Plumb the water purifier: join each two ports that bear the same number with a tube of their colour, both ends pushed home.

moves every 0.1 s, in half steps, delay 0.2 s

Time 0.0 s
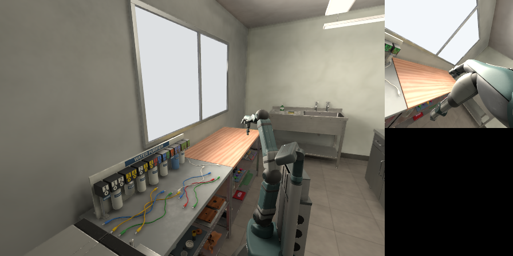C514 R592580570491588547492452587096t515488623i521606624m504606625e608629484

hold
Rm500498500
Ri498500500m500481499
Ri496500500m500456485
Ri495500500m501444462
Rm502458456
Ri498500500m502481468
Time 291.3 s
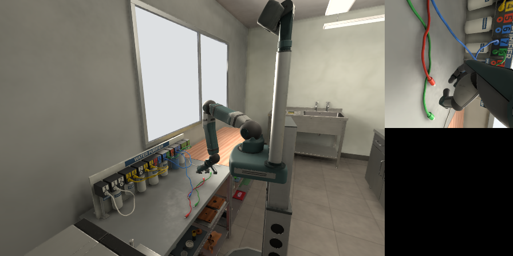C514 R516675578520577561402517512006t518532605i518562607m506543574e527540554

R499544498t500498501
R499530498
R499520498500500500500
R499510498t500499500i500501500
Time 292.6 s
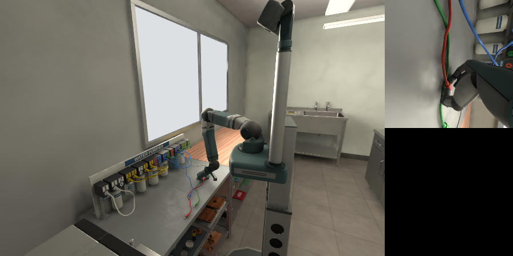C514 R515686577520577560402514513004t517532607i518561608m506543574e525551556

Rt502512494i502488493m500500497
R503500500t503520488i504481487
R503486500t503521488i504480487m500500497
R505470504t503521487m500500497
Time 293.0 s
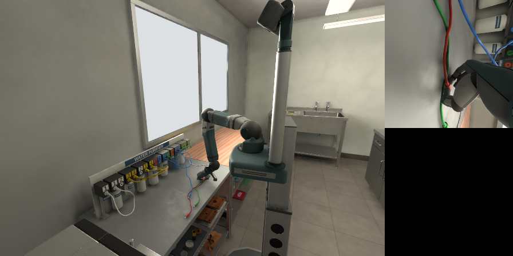C514 R515686577520577560402514513002t517533606i518558608m506543573e525551556

R521458511500504497500t503518490i504483489m500500497
R543452523500510497500t502514492i502486491m500500497
R567454537502514496500t502510495i502490494m500500497
R584458546502518493500m500500497
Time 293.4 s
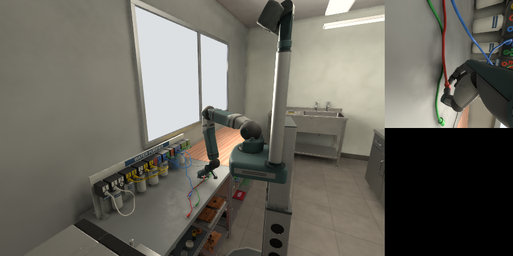C514 R518680578522577560402516515002t518534607i518558608m506543569e529543557

R590460551501516489500t501509495m500500497
R591458556503514488500t501512493i501488492m500500497
R591456559503512485500t501514492i501486491
R588452561502510483500t501512494i501488493m500501498
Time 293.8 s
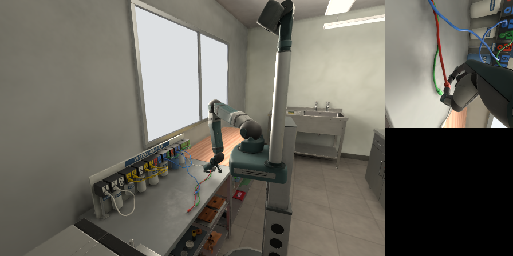C514 R534671588532575558406521526002t518534606i520558609m506544565e543534562

R583448562501506482500t501513493i500486491
R575442561501502482500t502515491i500484489m500501499
R552428558500494480500t503513493i499486491m500501499
R523416553500486480500t504515492i501484489
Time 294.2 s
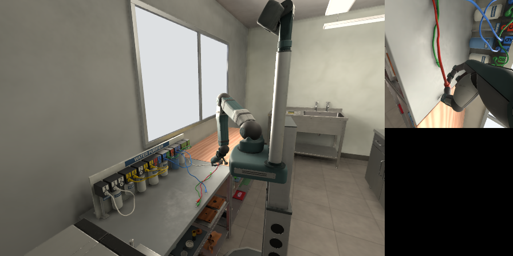C514 R552661600544570557410531532001t517535606i522558609m506544563e557523562

R487412538500478480500t503514493i503486491
R459418522499470483500t501510495i502490494
R441426508499466483500
R433436501501466484500i502489493
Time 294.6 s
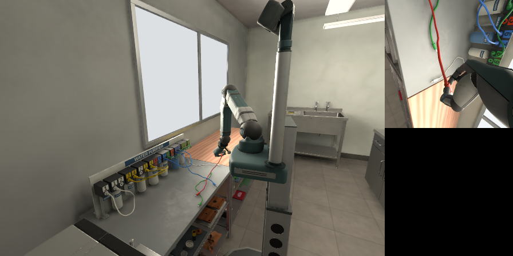C514 R555646608546564561412541524003t519534607i518558608m506545562e560511555

R426444496501464484500i502490494
R421450493501464484500t501512494i503488493
R417456488502464486500t501514492i503486491
R414460483500464487500t501516491i502484490
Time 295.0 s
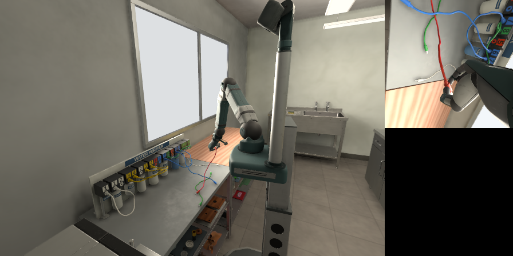C514 R540631609536559573415553499003t519534607i518558608m506545562e555500542

R408466480501464489500t502517490i500483488
R404470478501464489500t503520488i504481486
R399476474503464490500t503521487i505480485
R395482472503462490500
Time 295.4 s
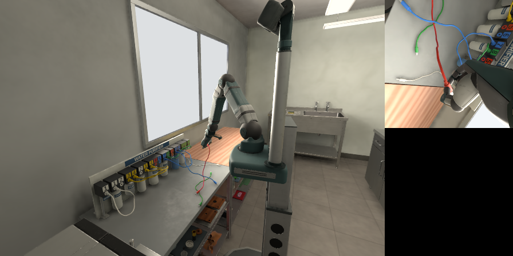C514 R522623607522555581423561479003t519534607i518558609m506545562e550496535

R392492472504462489500
R394504474504462489500
R395520475504464489500
R397534478504466489500
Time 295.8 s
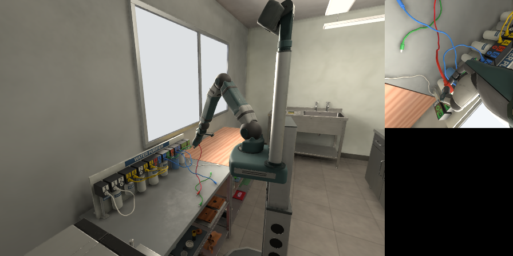C514 R500620602504552585436567462002t520535606i518557608m506545562e542497532

R401550483504468489500
R406562489505470491500
R409570497504474492500
R413568502504480495500
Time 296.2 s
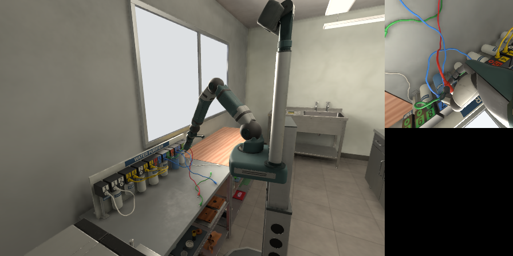C514 R480627599487550586452573451001t520535606i518557608m506545562e530507534

R426554509502488496500
R442538517502494499500t501521487i505479486
R461522518
R475514514500500500500
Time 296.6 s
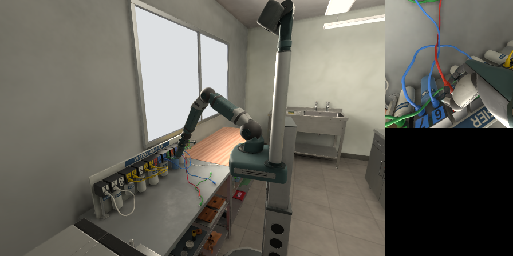C514 R464640600479549584461575446001t520535606i518557608m506545562e521520538

R489506511
hold
R503500508501502502500
Rt501522486i505479485
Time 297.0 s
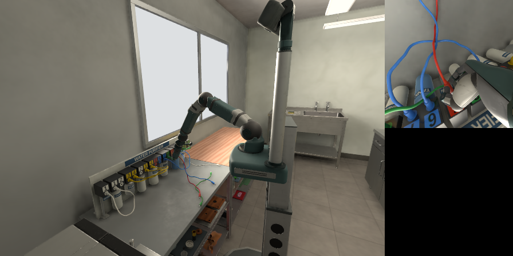C514 R459642602478549584462575446001t520535606i518557609m506545562e519523538

hold
hold
hold
hold
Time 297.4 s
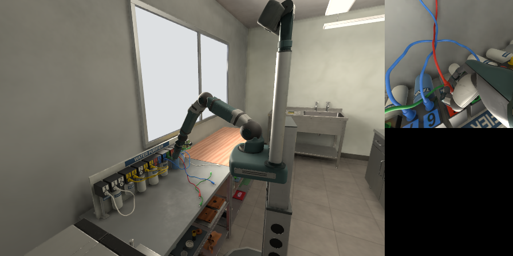C514 R458642602477549584462575446001t519535606i518557609m506545562e519523538

hold
R503500508491506492500
R502500509481510485500
R500500510477512480500
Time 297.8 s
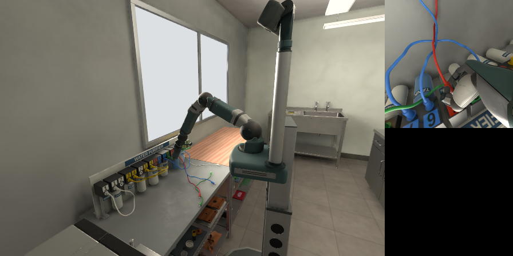C514 R458642602478549584462575446001t519535606i518557609m506545562e519524538

R500500510477512480500
R500498510477514480500
R500500510477514480500
R500500510481512482500
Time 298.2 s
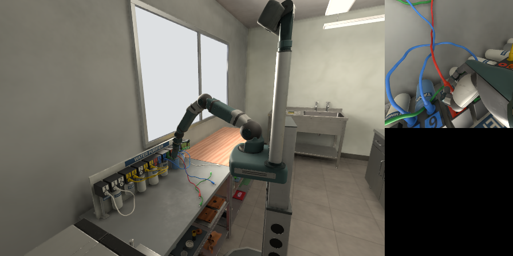C514 R458643602491564576469571436001t519535606i518557609m506545562e517528539

R502500509486510485500
R502500506491506492500
R502500506
hold
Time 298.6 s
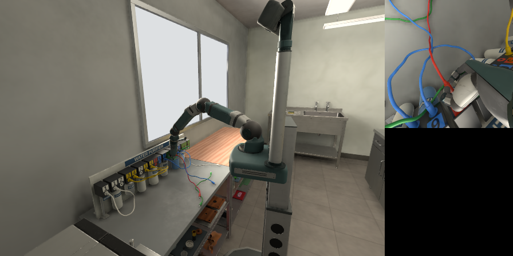C514 R458643602503573568472566430001t519535606i518557609m506545562e516534541

hold
hold
hold
hold
hold
